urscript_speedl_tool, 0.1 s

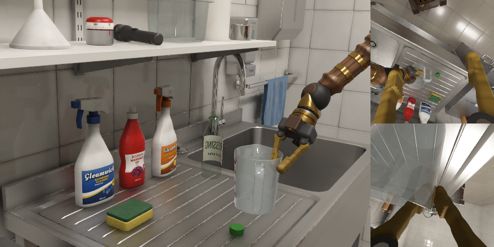R 236 338 939, -49 74 -45, 74 7 -67, 2. L 456 20 850, 0 100 0, 17 0 -98, 100. Camera 1357, 1 25 97, 100 -3 0

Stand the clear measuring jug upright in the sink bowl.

speedl(in_tool([-0.032, -0.007, -0.028, 0.00, 0.00, 0.00]), a=5) # right
rq_move(255) # right
speedl(in_tool([0.000, 0.000, 0.000, 0.00, 0.00, 0.00]), a=5) # left
rq_move(0) # left
